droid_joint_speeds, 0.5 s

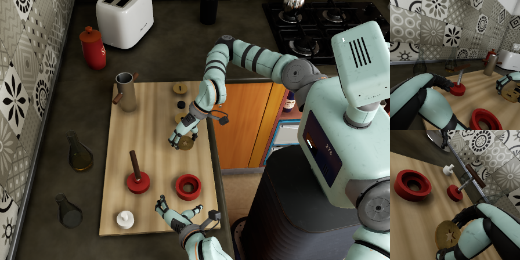R joints 53 69 -39 132 84 -94 82, 447 -191 984, -1 -1 -100, 96 28 -1, 49, tips 12 8 105, 18 70 105, 4 70 105. L joints 57 52 -40 100 115 -53 51, 509 43 1034, -36 -76 -54, -91 42 0, 81, tips 13 14 102, 18 -92 103, 3 -93 104. Torso joints 243. Base. Camera 595 449 1868, -17 -60 -78, -97 22 4

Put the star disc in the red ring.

[0.64, -0.80, -0.58, -0.31, 0.06, -0.81, 1.18, 0.57, 0.000, 0.000, 0.000, 0.000, 0.000, 0.000, 0.000, 0.000, 0.000, -0.01, 0.00, 0.00, 0.00, 0.00, 0.00, -0.01, 0.00, 0.000, 0.000, 0.000, 0.000, 0.000, 0.000, 0.000, 0.000, 0.000, 0.003, 0.000, 0.000, 0.000]
